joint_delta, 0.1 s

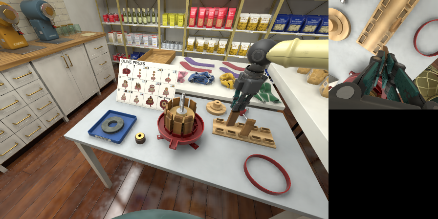R joints 133 48 54 113 -65 -79 -49, 664 -224 973, 0 0 -100, -98 -22 0, 8. Torso joints 494. Head 11 40. Camera 134 15 1352, 75 14 -64, 19 -98 0

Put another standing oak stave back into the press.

R489482534524508503405492 E501500
